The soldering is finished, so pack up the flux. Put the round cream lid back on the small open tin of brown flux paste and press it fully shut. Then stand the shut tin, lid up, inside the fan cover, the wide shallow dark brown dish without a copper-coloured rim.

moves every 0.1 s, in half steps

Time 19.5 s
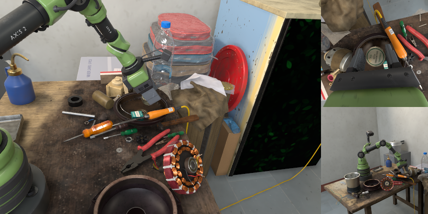C534 R502593404555583509516500401052

hold
hold
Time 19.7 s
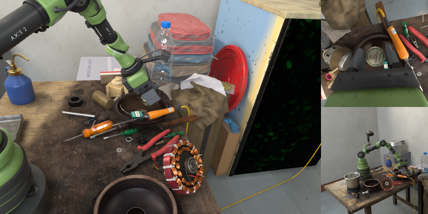C534 R502594405555583511520500402052

R500500500
hold
R500504500
R500522500
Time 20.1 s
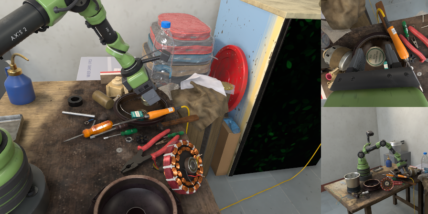C534 R502595405555583511520500402052

R500542500
R500550500
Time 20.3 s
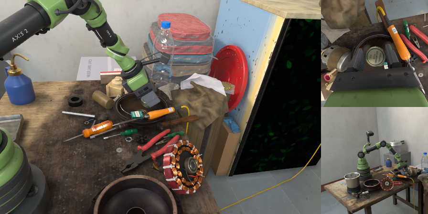C534 R502597405555583511520500402052

R500542500
R500528500
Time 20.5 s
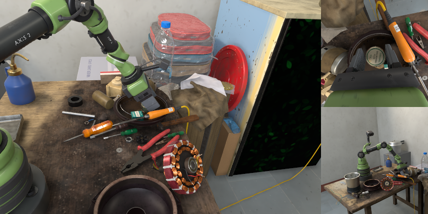C534 R502601405555583511519500402052

R500518500
hold
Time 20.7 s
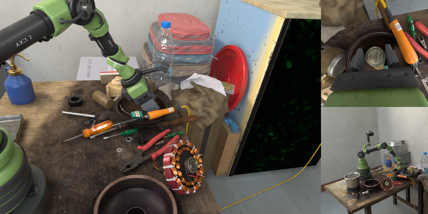C534 R502603405555583511519500402052

hold
hold
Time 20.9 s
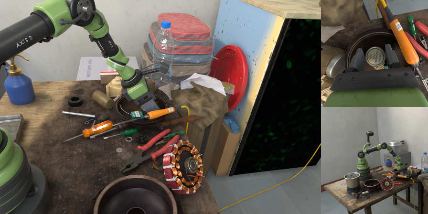C534 R502604405555583511520500402052

R500502500500500500510
hold
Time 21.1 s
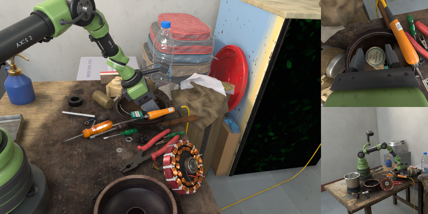C534 R502604405555583511520500402052

hold
hold
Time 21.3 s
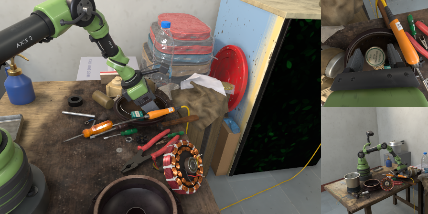C534 R502604405555583511520500402062

R500494500
R499472498
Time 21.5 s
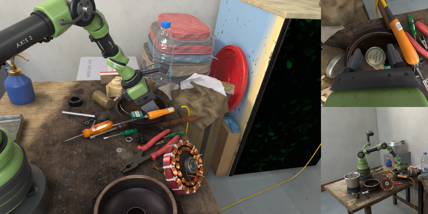C534 R502603405555583511520500402062

R496444495
R489416488
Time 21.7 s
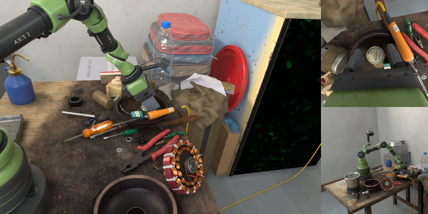C534 R502598404555583511520500402062

R482398478
R471394464
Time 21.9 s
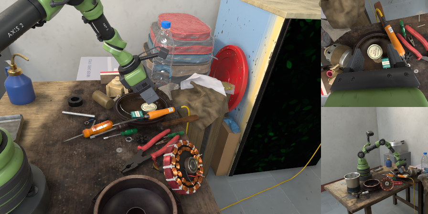C534 R500590403555583511520500402062

R462400451
R460420448
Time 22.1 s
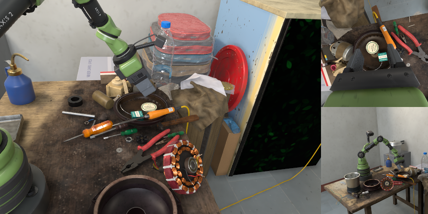C534 R497581399555583511520500402062

R462440451
R474464467
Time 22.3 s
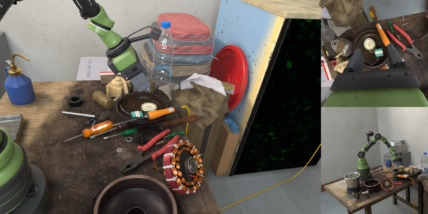C534 R494576395555583511520500402062

hold
R495496494
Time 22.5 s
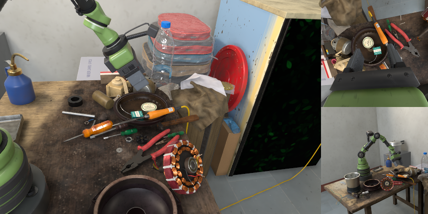C534 R493575393555583511520500402062

hold
hold
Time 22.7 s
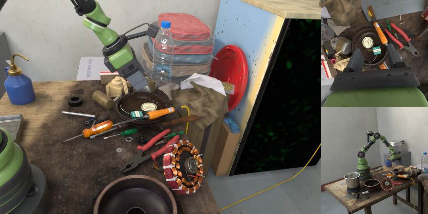C534 R493575393555583511520500402062

hold
hold
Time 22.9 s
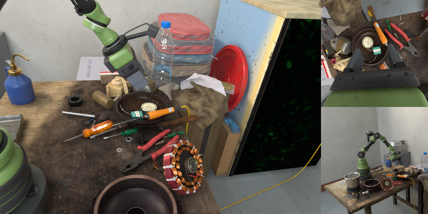C534 R493575393555583511520500402062

hold
hold
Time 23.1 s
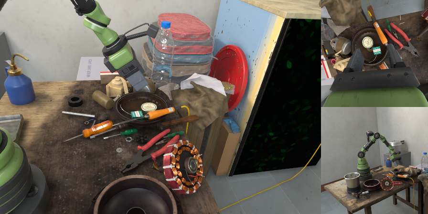C534 R493575393555583511520500402062

hold
hold
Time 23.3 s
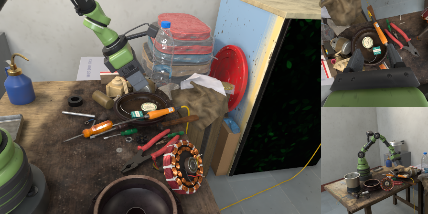C534 R493575393555583511520500402062

done
